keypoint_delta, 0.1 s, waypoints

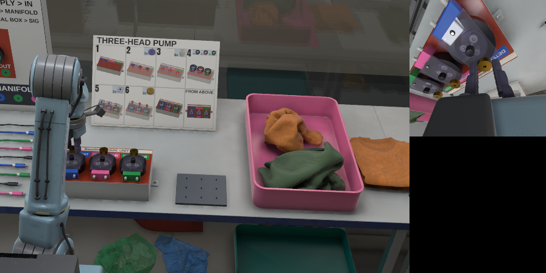R -315 1056 1291, 0 100 0, -86 0 51, 24. Camera 1177, 3 61 79, 100 -5 0

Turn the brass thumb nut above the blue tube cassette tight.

R496500496473500506526500495
